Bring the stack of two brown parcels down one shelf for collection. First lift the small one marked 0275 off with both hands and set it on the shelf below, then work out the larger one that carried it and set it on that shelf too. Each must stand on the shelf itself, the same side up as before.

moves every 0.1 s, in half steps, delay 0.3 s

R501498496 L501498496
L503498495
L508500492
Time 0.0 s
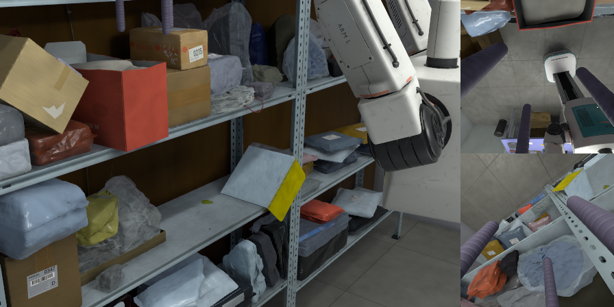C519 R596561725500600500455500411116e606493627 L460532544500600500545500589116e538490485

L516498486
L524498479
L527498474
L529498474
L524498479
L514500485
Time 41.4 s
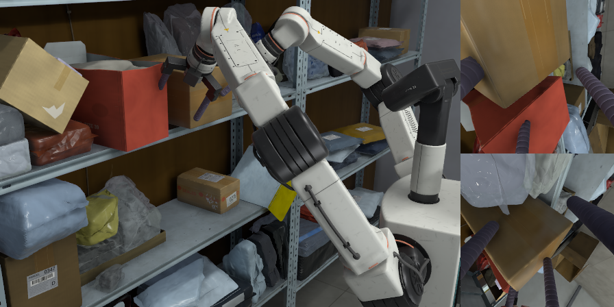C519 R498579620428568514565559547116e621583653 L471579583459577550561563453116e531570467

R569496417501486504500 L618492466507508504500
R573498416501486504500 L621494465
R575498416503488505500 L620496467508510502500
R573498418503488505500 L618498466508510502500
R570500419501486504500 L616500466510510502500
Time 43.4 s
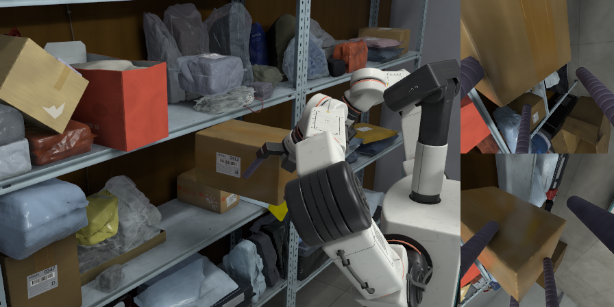C519 R552623597444580520578544544116e644592662 L525624560457575550563565457116e539580431

R427546543506488501500 L449542578
R425544545 L449540580503512503500
R425544543 L449538580
R423544542 L449538580
R423544542505488503500 L450536580
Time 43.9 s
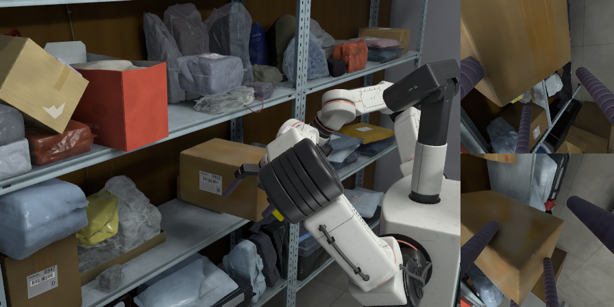C519 R537641613449583522582539542116e638600668 L509643576458576550563564456116e528577450

R423544542 L450538582505512505500
R424544540 L450538582
R424544538505488503500 L452536581
R427542533 L455534579505514505500
R428540529505490503500 L455532579
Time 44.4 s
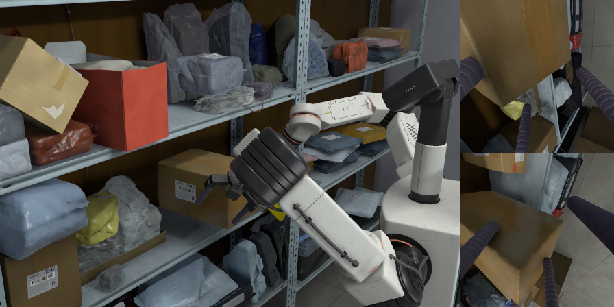C519 R518655630449583522582539541116e631607671 L490657594459576550563564455116e517581469

R432538524507490504500 L458532576507514504500
R435536520508490502500 L463530571507514504500
R444532510 L475524564507514504500
R455526499505488503500 L488518553
R468520488 L506512543505512503500
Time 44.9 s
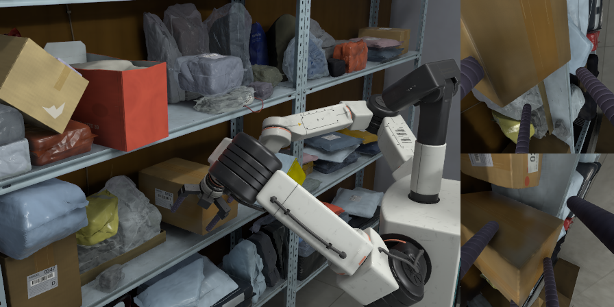C519 R501669645451583524584538538116e620611672 L472670609460576551561563453116e509590486

R479514478 L518504534
R484506473 L526498529
R485502469504484501500 L528494528
R487504472 L528494528
hold
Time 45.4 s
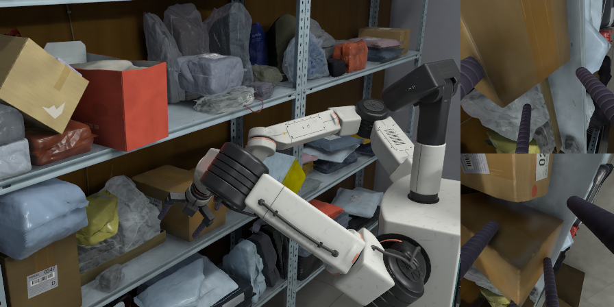C519 R494676650451583526585539537116e616614672 L465678615460576551561563452116e506594492

hold
R490502475 L527492525
R491502477 L523492522
R498502485 L519490515
R504502493 L513490507
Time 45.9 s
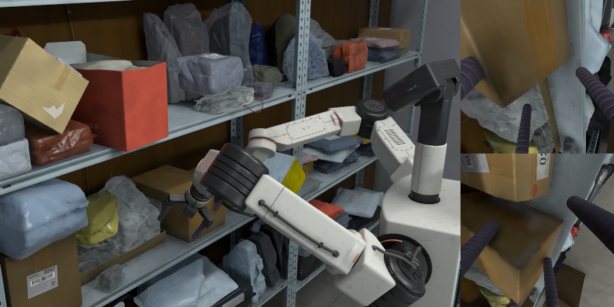C519 R494677650451583526584539537116e616614672 L465678615460576551561563453116e506595491

R515500498 L510488494
R528498497 L511488480
R542494488 L524488465e498500460
R554490477 L537492452
R564490461 L551492445
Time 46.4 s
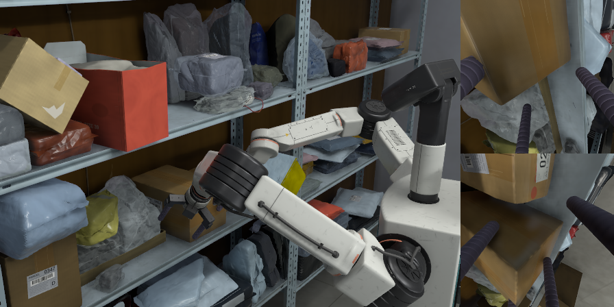C519 R496677651449583524583539541115e618615673 L466678614462575553559565452116e506594490

R572488452 L562488442
R576486452 L565486438e518480447
R573482457 L561484439e515486442
R567480466 L550482443
R558480476 L538480448
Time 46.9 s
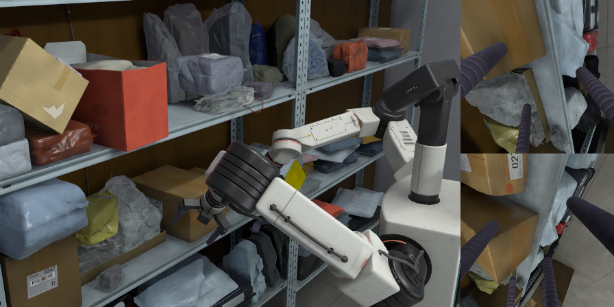C519 R515674641449583524582538543115e632615675 L480675599461574555557566451116e510588473

R543482484 L526482461
R527486490 L515488475
R512494495 L505496487
R504498499 L501498496
hold
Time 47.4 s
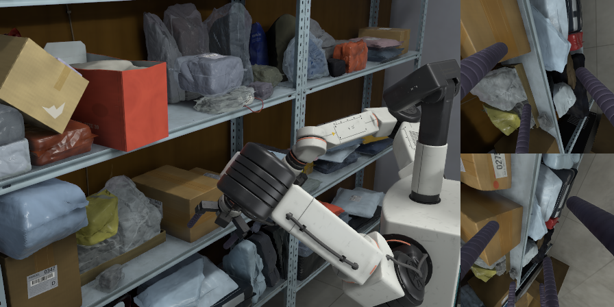C519 R529670635449583524582538543115e642616675 L490670587462574555557566451116e515585461

hold
hold
hold
L500498498
L499498496
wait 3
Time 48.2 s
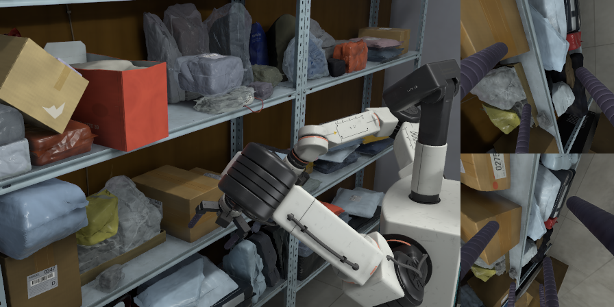C519 R529670635449583523582538543115e642616675 L490670587462575555558565451116e515585461

hold
hold
hold
hold
hold
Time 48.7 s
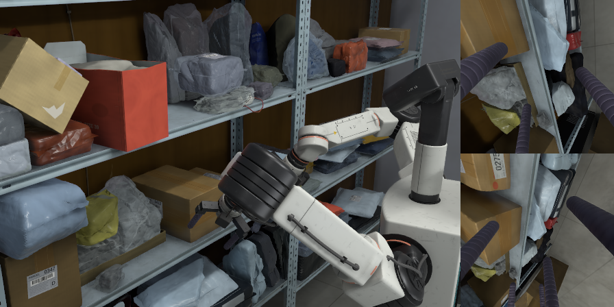C519 R529670635449583523582538543115e642616675 L490670586462575555558565451116e515585461

hold
hold
hold
hold
hold
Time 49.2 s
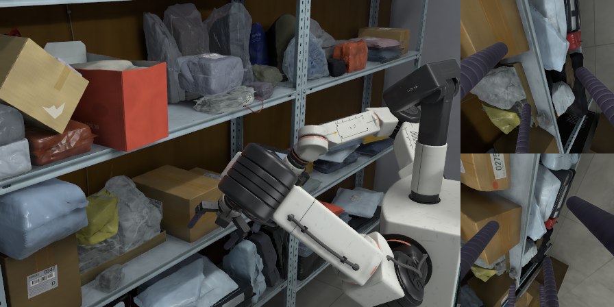C519 R529670635449583523582538543115e642616675 L490670586462575555558565451116e515585461

done
